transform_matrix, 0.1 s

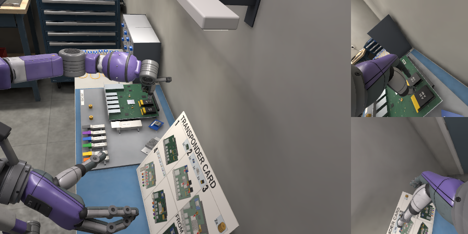R 421 -355 414, 86 43 -26, 35 -89 -30, 96, tips 15 -12 123, 21 106 124, 4 106 125, -13 107 122. L 644 368 87, 0 1 -100, -17 -99 -1, 18, tips 15 -24 125, 15 -70 126, 6 -44 75, -10 -40 66. Base. Camera 397 -669 815, 28 74 -61, 96 -26 11
right matrix: 0.365 0.347 0.864 0.421 -0.170 -0.887 0.429 -0.355 0.915 -0.304 -0.265 0.414; gripper: 0.096; thumb: 0.015 -0.012 0.123; index: 0.021 0.106 0.124; middle: 0.004 0.106 0.125; ring: -0.013 0.107 0.122
left matrix: 0.986 -0.165 0.002 0.644 -0.165 -0.986 0.007 0.368 0.001 -0.008 -1.000 0.087; gripper: 0.018; thumb: 0.015 -0.024 0.125; index: 0.015 -0.070 0.126; middle: 0.006 -0.044 0.075; ring: -0.010 -0.040 0.066
base: 0.000 0.000 0.000

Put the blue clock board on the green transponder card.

right matrix: 0.366 0.347 0.863 0.421 -0.171 -0.887 0.429 -0.356 0.915 -0.305 -0.265 0.414
left matrix: 0.923 -0.385 0.001 0.651 -0.385 -0.923 0.002 0.319 0.000 -0.002 -1.000 0.093; gripper: 0.020; thumb: 0.015 -0.022 0.125; index: 0.015 -0.071 0.126
